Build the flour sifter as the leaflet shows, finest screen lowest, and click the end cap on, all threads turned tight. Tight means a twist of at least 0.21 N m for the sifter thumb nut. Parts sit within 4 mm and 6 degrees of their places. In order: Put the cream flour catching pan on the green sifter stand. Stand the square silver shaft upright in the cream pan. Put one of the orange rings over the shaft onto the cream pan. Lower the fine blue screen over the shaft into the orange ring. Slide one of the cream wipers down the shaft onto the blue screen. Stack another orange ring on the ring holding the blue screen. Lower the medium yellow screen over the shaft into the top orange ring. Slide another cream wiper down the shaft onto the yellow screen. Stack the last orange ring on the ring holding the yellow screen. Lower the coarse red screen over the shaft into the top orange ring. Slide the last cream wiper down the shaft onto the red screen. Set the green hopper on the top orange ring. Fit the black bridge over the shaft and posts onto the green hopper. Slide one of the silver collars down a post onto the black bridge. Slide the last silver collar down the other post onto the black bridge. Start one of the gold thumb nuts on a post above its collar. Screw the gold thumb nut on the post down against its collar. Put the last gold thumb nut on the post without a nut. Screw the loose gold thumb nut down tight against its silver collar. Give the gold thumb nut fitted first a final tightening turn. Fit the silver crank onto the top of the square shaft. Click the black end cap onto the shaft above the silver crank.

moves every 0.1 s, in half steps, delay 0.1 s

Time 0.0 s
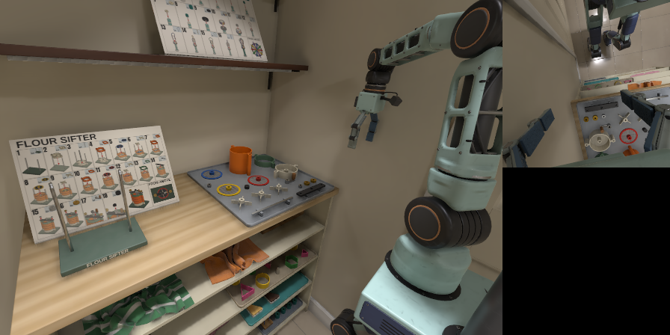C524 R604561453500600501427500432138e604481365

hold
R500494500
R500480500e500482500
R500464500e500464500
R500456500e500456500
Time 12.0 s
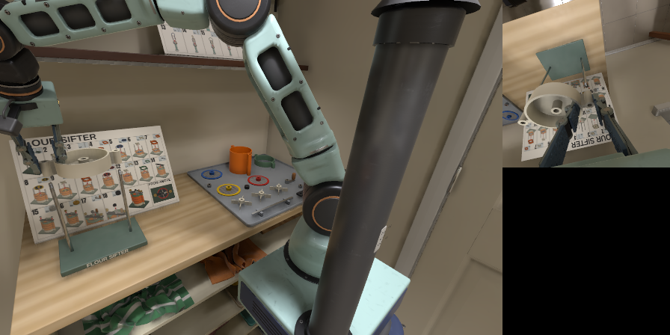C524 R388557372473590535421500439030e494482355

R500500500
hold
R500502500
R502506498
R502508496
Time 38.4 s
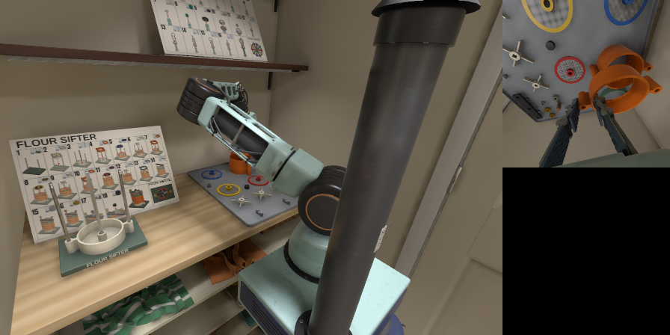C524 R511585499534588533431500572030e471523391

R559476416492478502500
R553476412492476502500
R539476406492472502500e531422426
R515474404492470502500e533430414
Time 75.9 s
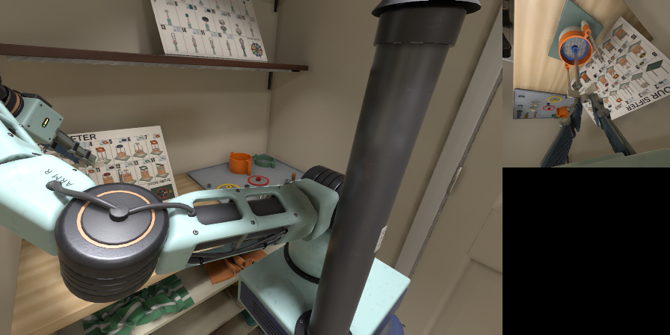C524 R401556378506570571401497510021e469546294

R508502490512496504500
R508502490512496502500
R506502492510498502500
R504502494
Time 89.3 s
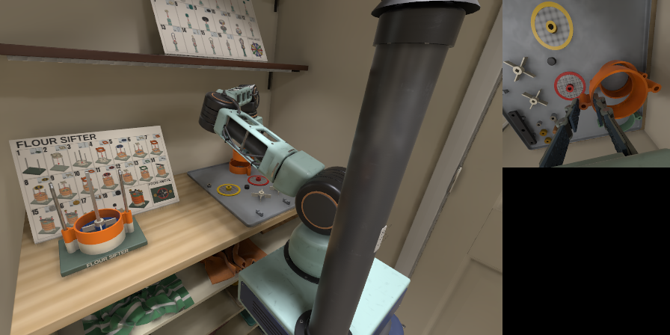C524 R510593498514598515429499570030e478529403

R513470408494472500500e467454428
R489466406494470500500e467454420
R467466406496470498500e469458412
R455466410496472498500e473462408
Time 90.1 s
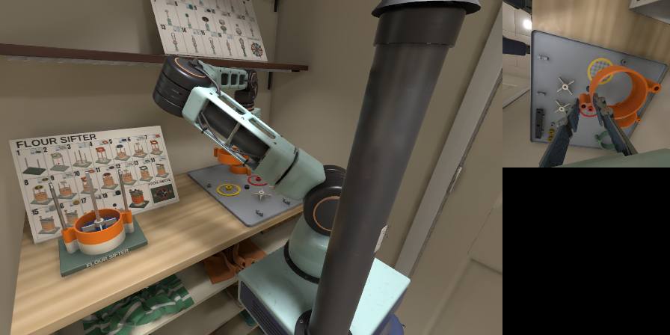C524 R498579462506598516407500537030e467513370

R441468418498474502500e499478408
R441468418498474502500e505480408
R439466420498474500500e509484410
R439466420498474500500e513488412
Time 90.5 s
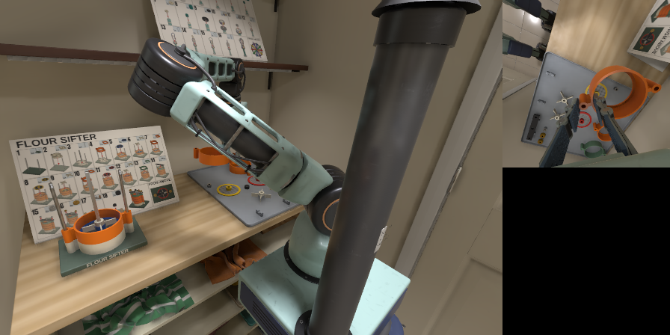C524 R483571442502599516401500516030e466508344

R439466418498474500500e517490412
R441468418500474502500e521492416
R441468418500474502500e525494420
R441466418500474502500e527496424
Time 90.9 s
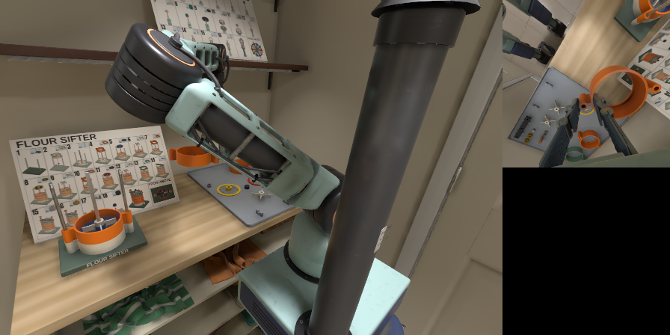C524 R472565426498599517400499499030e469506329

R441466418500474500500e529498430
R439468418500474500500e531500434
R437468419500474500500e530502442
R435470423500474502500e528502450
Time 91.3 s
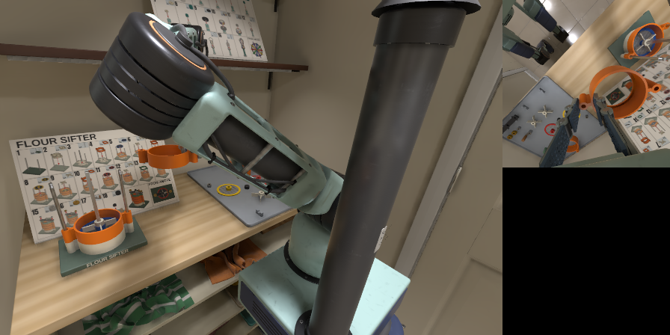C524 R456557406495598517403499476030e477507309

R427474431500472502500e522500462
R416478439502470502500e516500474
R408488455502470502500e506502490
R400494467502470502500e494502506
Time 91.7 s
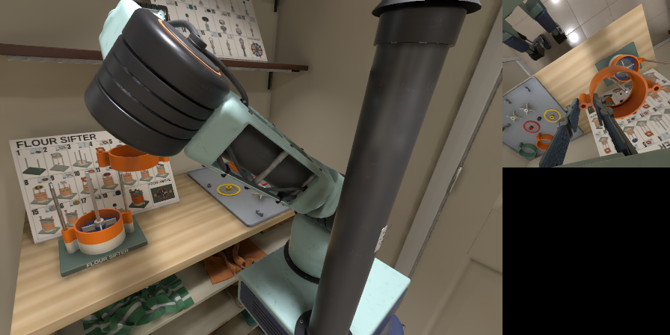C524 R439553392491598517410500456030e480507303

R396500485502472502500e482504522
R400506499502474504500e476506532
R420508505502480504500
R442506508502486504500
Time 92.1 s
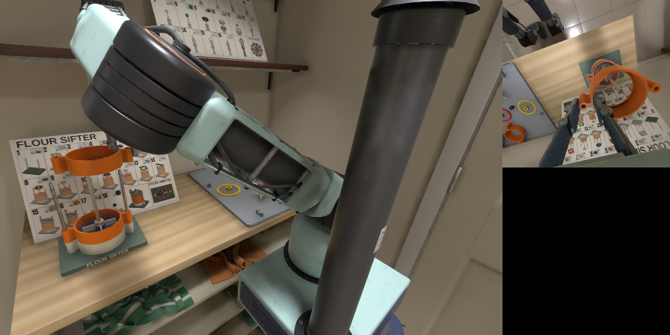C524 R418553390488598517420501440030e475509309

R470504506502492504500
hold
hold
hold
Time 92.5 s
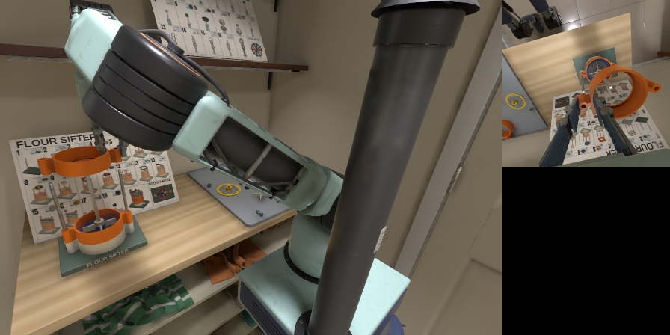C524 R414554391486597517422500437030e474509311

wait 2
R500502500
R500506500
R500510500
R500512500
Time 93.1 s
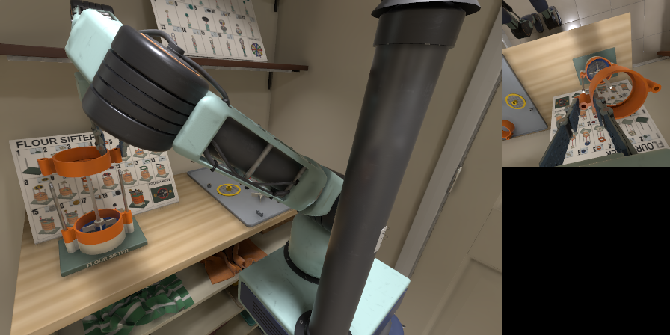C524 R414554391486597517422500437030e474509311

R498510500
R498510500
R500510500
R500510500
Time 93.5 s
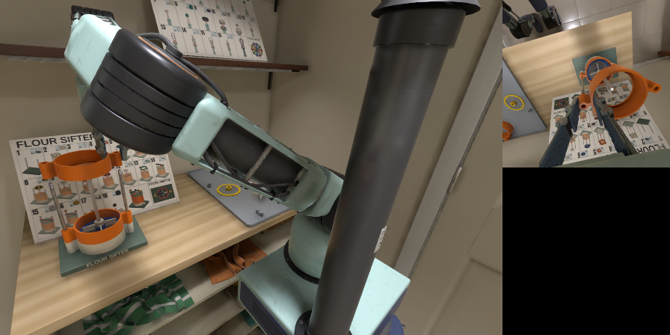C524 R414557391486597517422500437030e474510310

R500510500
R500512500
R500510500
R500510500
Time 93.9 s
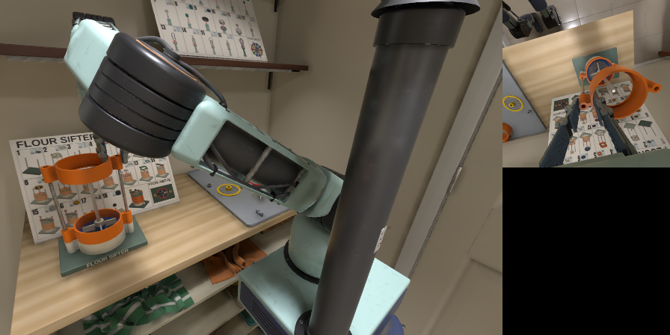C524 R414559391486597517422500437030e474511309

R500510500
R500510500
R500508500
hold
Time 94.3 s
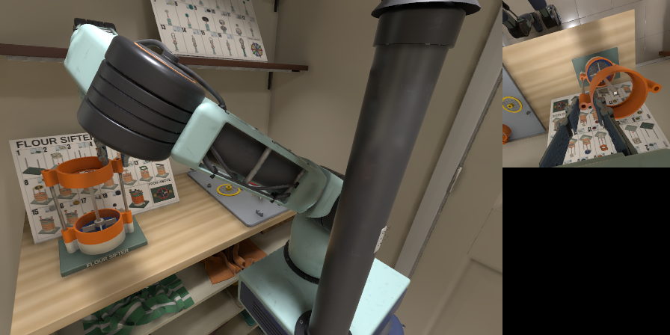C524 R414562391486597517422500437030e474511309

hold
hold
R500522500e494514494
R500546500e490524488
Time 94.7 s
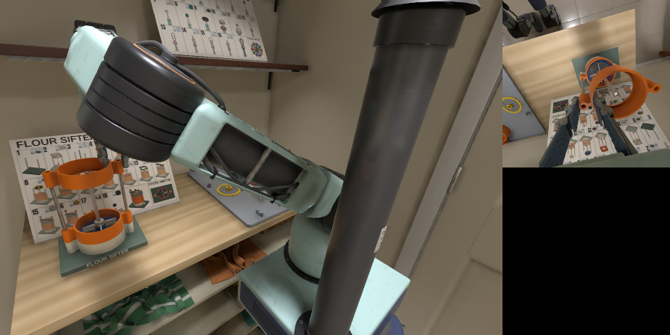C524 R414562391486597517422500437030e474511309

R500558500e492524486
R500558500e492522488
R500560500e492524490
R500562500e492524490
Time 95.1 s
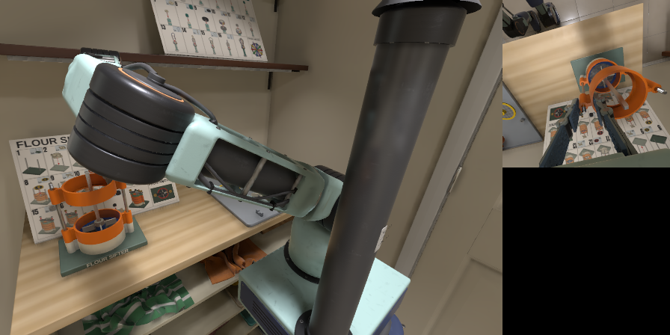C524 R414575391486597517422500437030e472516306

R502560500e492524490
R500558500e492524492
R500554500
R500544500
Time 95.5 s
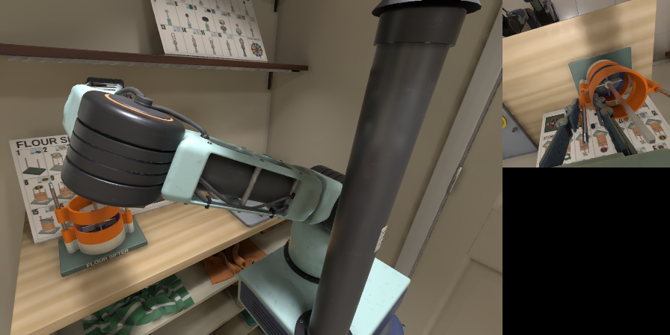C524 R414590391486597517422500437030e469523304

R500524500
hold
R500500500
hold
R500500500500500500513
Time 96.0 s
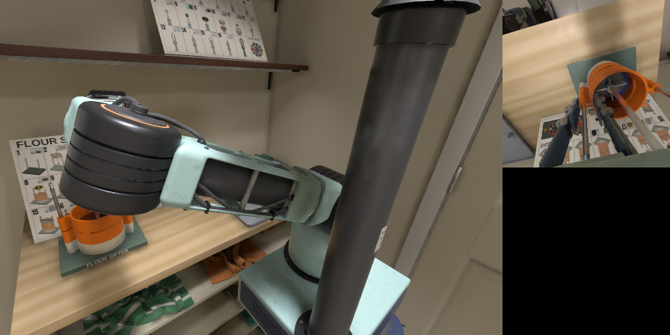C524 R414593391485597517423500437030e469524304

hold
hold
hold
hold
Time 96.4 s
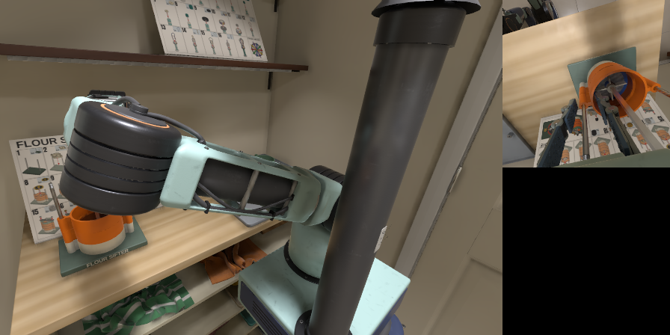C524 R414593391485597517423500437043e469524304

hold
R500472500
R500440500e508478504
R500414500e510470510
R500400500e514462514
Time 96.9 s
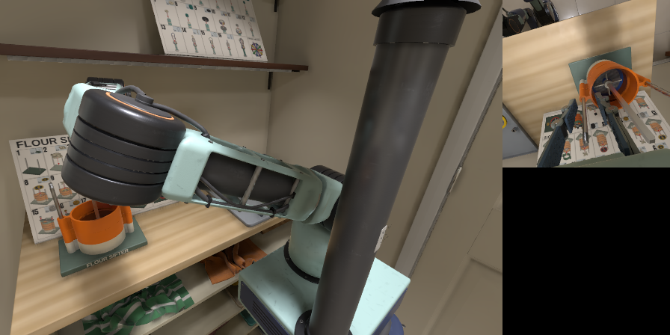C524 R414584391485597518422500437043e470521304

R502396502e514460518
R506398506500498500500e512460522
R516422520500496500500
R530448536500496500500
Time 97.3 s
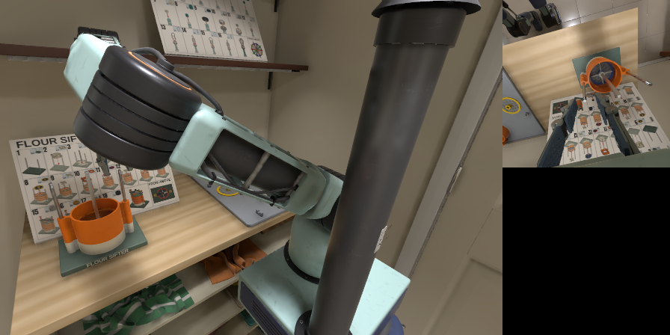C524 R416561393485597518423500436043e474511309

R546486552500494500500
R557516566500490500500e500482526
R563534573500490502500e496488528
R565542575502490502500e494488534
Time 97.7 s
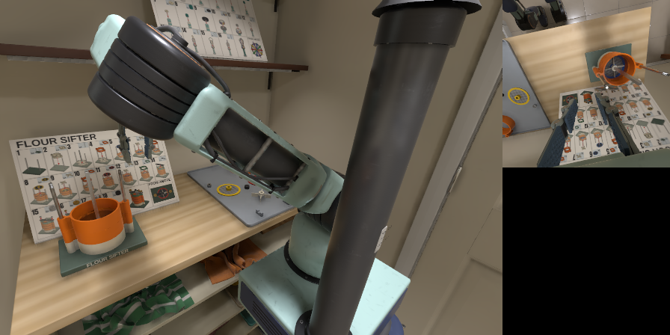C524 R427562407483597517427499431043e474506315

R565544575502490500500e494486540
R563542573502490500500e492486546
R565544575502490500500e492488552
R565544575502490500500e492488558
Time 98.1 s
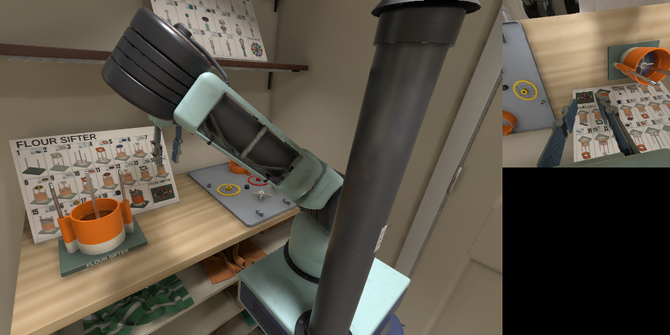C524 R442572423481597516433499426043e473503326

R565544575502490500500e493490564
R563542573502490502500e495492568
R565542575502490502500e495494574
R565542573504492500500e497496576
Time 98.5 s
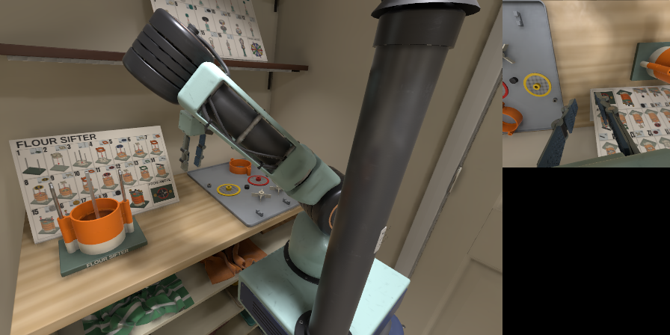C524 R456581439479597515439499420043e472501342

R565542575504492500500e499500582
R565544573502490502500e501504588
R563544575502490502500e505510590
R561546572504490500500e507516588
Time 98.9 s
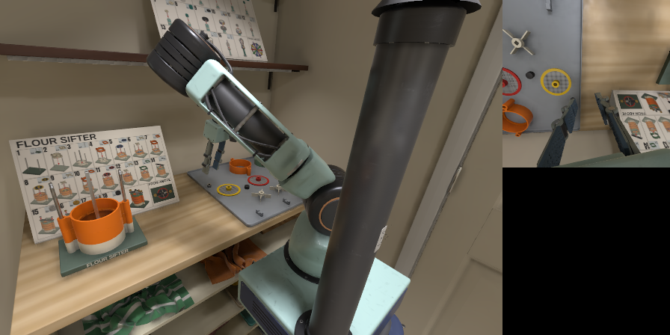C524 R469590453478596515445500417043e472501356

R559552568504492500500e507522586
R556556560502492502500e509526582
R536552540
R518546520502498500500
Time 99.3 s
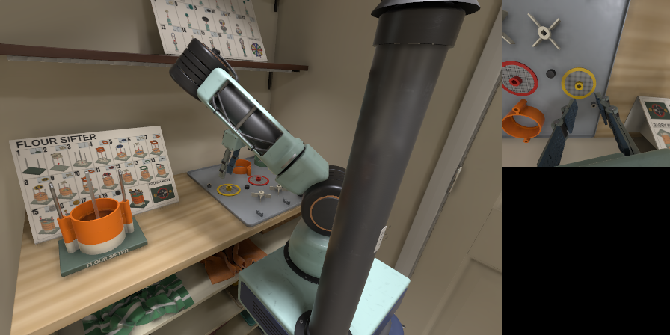C524 R482602467476596514450500413043e474506376

R504526504
R502508500
R500500500
hold
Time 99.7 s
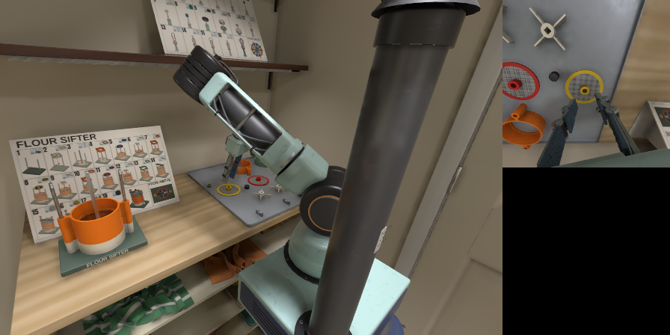C524 R483606469476596515451501413043e474508381

R498502500
R500514500
R500526500
R500532500
R500532500e490518508
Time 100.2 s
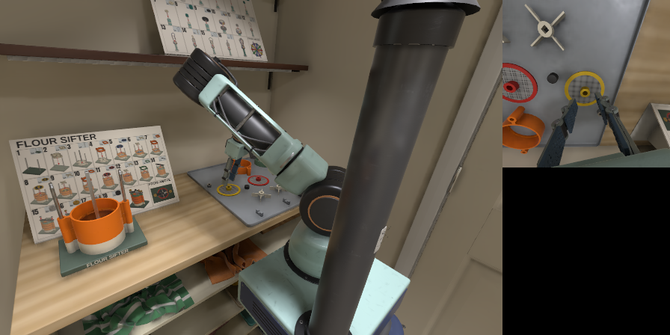C524 R483611469476596514451501413043e474510382

R500528500
R500526500
R500516500
hold
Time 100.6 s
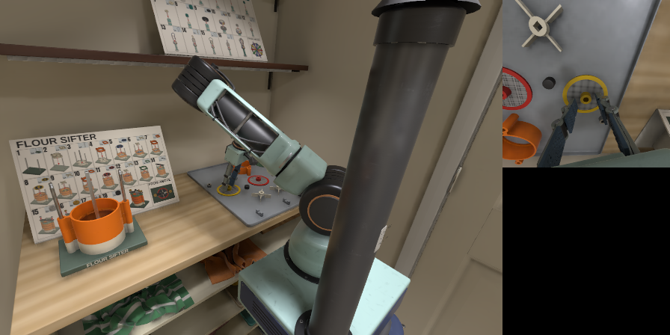C524 R483617469476596515451501413043e472513384

hold
R502498500500500500460
R500498500500500500460
R500500500500500500460
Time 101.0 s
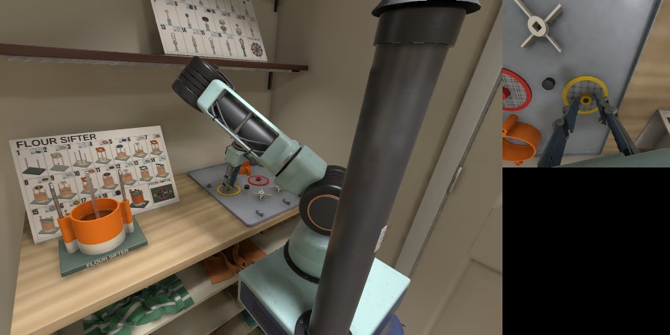C524 R483616469476596515451501413035e473513384

hold
hold
hold
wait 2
R500474500
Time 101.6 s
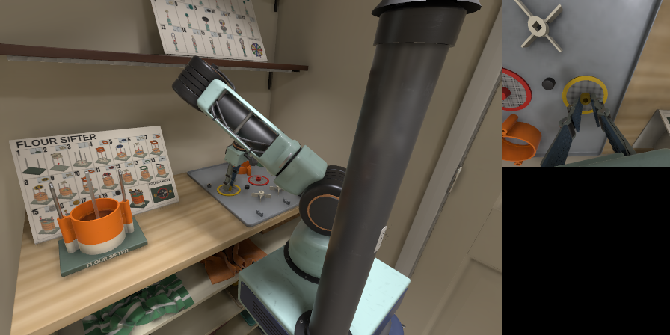C524 R483616469476596515451501413021e473513384

R498444498e506476480
R494420492e508468468
R486410486e510460460
R474410474500498500500e508458448
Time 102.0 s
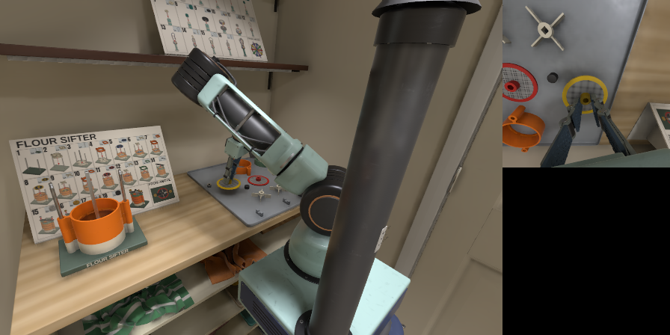C524 R482606468476596515451501413021e474508379

R462418460e506464438
R450430448500496500500e505470430
R442440440e503474426
R439450436498496500500e501480426
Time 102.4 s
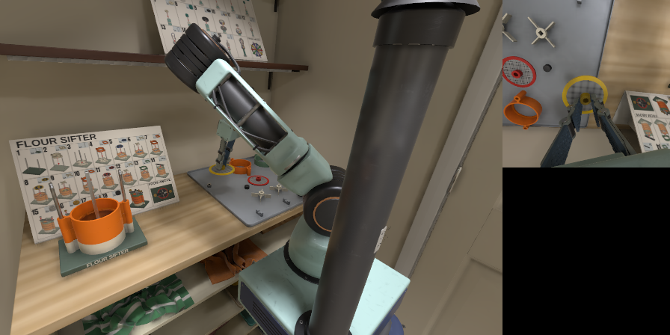C524 R475588460476596515452502412021e475500366

R437456433e503486428
R435458431498496500500e505488428
R437460431e505492430
R437460431498496500500e507494432
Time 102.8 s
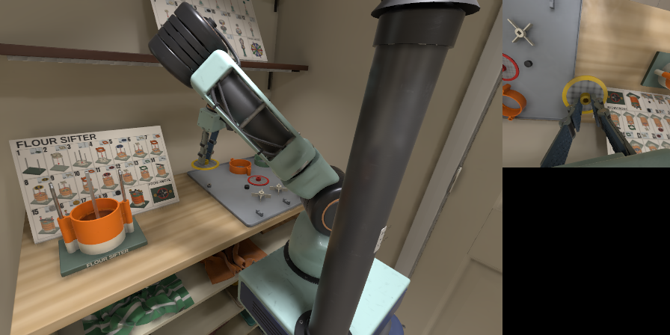C524 R461577445475596514454501411021e475496349

R435460431e509498436
R435460431500496500500e508500440
R437460431e508502444
R437460431498496502500e510504450
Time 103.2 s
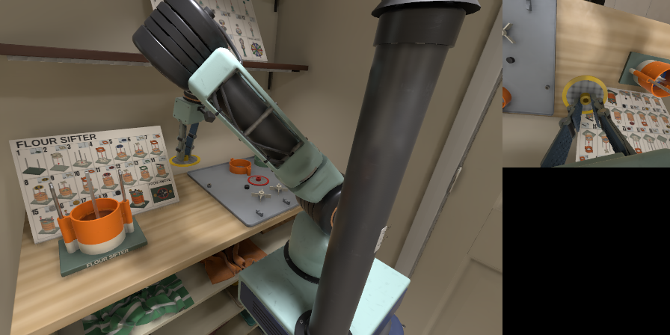C524 R446568430475596514456502410021e477496334

R437462431e508504458
R435464431498496500500e508506460
R433468429e506508462
R433474429500496500500e504512464
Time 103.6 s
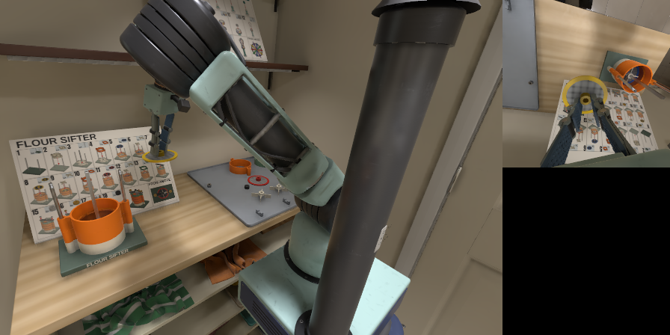C524 R432559415475596513458501409021e479497323

R431478427500496502500e502512466
R431486427498496502500e500514470
R431494425e498518474
R433502427500496502500e496520476
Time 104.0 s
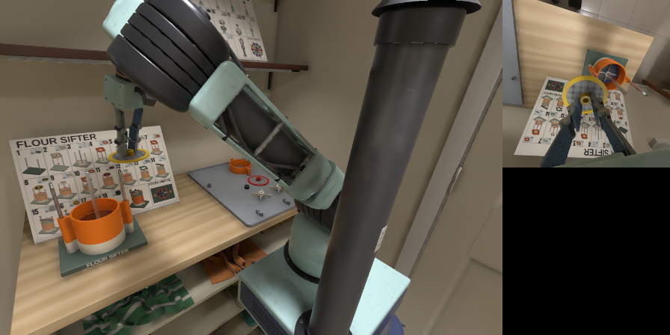C524 R417555399474596512460501408021e479500316

R437506431500496502500e494520478
R446506444e492516484
R462506460e494512490
R480504480
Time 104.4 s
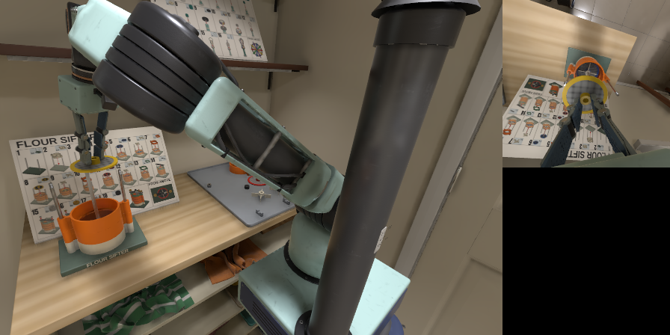C524 R402556383474596511462501407021e477505310

R494502494
R500500500498498500500
hold
hold
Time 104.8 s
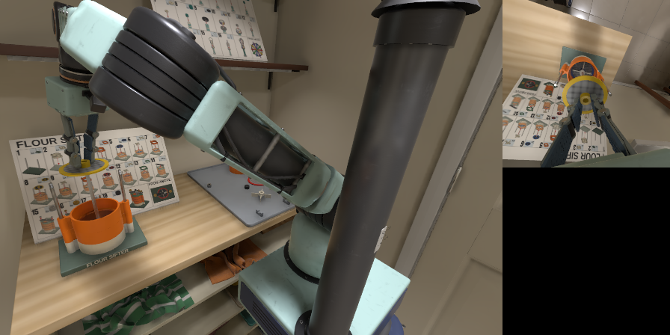C524 R400556382474596511463500407021e477505311

hold
R500504500
R500508502
R500510500
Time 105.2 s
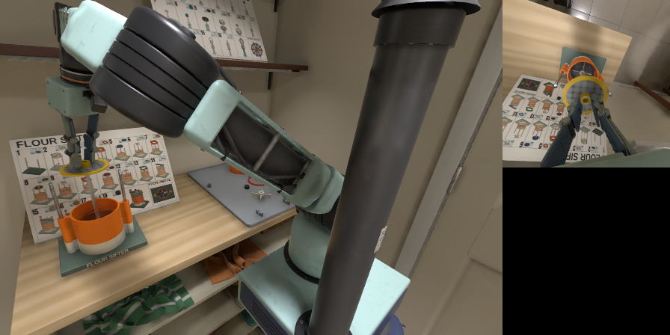C524 R400557382474596510463500407021e477505311

R500510500
R500510500
R500510500
R500508500
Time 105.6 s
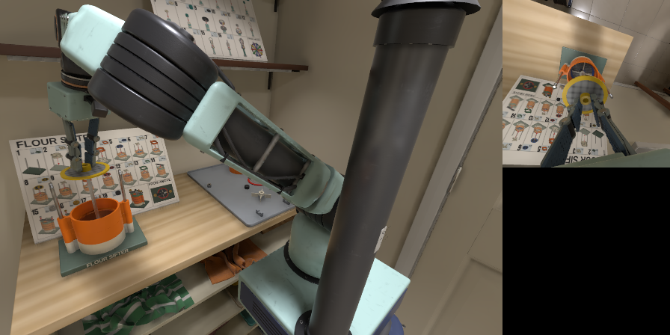C524 R400559382474596510463500407021e477506310

R500508500
R500510500
R500510500
hold
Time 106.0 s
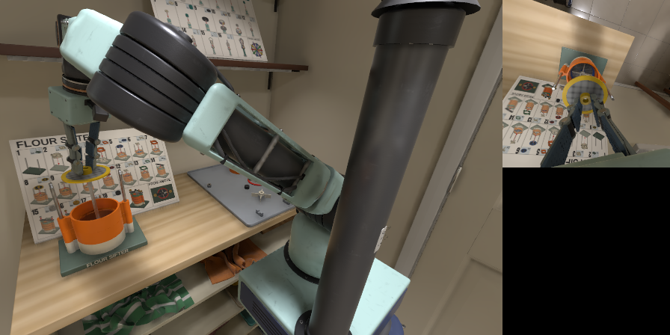C524 R400561382474596510463500407021e477507310

hold
hold
R500522500502500502500
R502546500502500504500e498518480
R500558498502500506500e498522476
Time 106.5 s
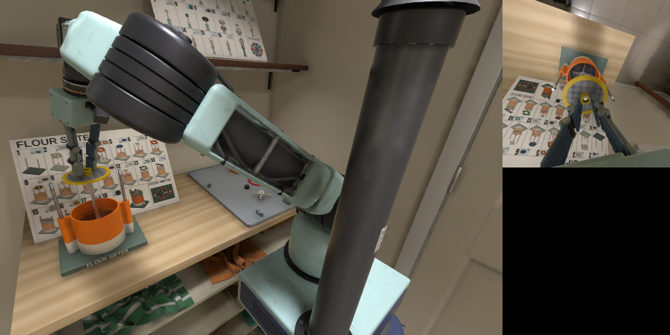C524 R400565382473596511463500407021e477508308

R500560500502500506500e498520478
R502558500502500504500
R502558500502500504500
R500548498502500504500
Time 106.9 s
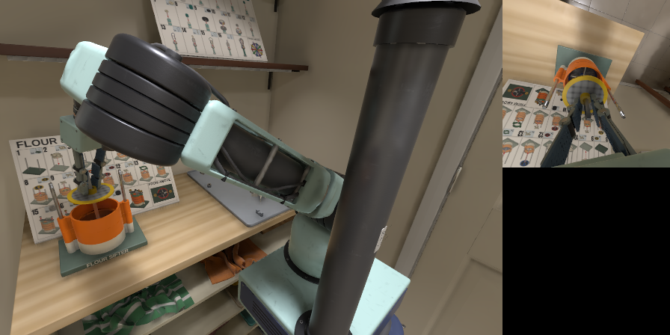C524 R400576382469594512463500407021e476511305

R500536500
R500524500
R502518500
R502512498e498510492
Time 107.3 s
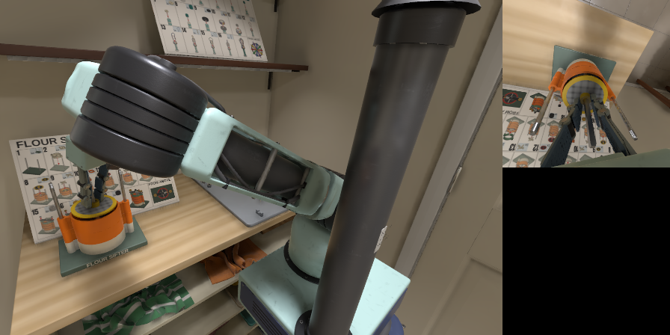C524 R400585382468594513463500407021e476513303

R502510498
R502510500
R502512500
R500516500500500498500
